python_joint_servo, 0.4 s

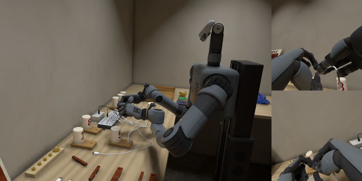R joints -1 11 -31 130 -2 -55 82, 531 -12 197, 35 81 -47, 92 -38 3, 0, tips 17 43 123, 24 52 125, 6 58 125, -14 42 56. L joints 40 45 -80 115 -49 -79 138, 539 7 179, 80 -38 -47, -60 -41 -69, 6, tips 17 -29 107, 25 -58 108, 6 -44 64, -14 -43 57. Torso joints 693. Base. Camera 357 1090 607, 8 -96 -26, -100 -9 3
right.servo_j([-0.022, 0.187, -0.548, 2.267, -0.039, -0.952, 1.429])
right.gripper.move(0.000)
right.move_thumb(0.017, 0.043, 0.123)
right.move_index(0.024, 0.052, 0.125)
right.move_middle(0.006, 0.058, 0.125)
right.move_ring(-0.014, 0.042, 0.056)
left.servo_j([0.690, 0.785, -1.404, 2.013, -0.856, -1.387, 2.403])
left.gripper.move(0.006)
left.move_thumb(0.017, -0.029, 0.107)
left.move_index(0.025, -0.058, 0.108)
left.move_middle(0.006, -0.044, 0.064)
left.move_ring(-0.014, -0.043, 0.057)
torso.move(0.693)
base.move(0.000, 0.000, 0.000)

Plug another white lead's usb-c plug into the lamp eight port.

right.servo_j([-0.023, 0.187, -0.551, 2.267, -0.039, -0.951, 1.428])
right.move_thumb(0.021, 0.071, 0.109)
right.move_index(0.022, 0.035, 0.117)
right.move_middle(0.006, 0.042, 0.117)
right.move_ring(-0.013, 0.042, 0.057)
left.servo_j([0.689, 0.788, -1.403, 2.021, -0.855, -1.388, 2.399])
left.gripper.move(0.012)
left.move_thumb(0.017, -0.028, 0.107)
left.move_index(0.026, -0.069, 0.110)
left.move_middle(0.006, -0.044, 0.074)
left.move_ring(-0.013, -0.041, 0.065)
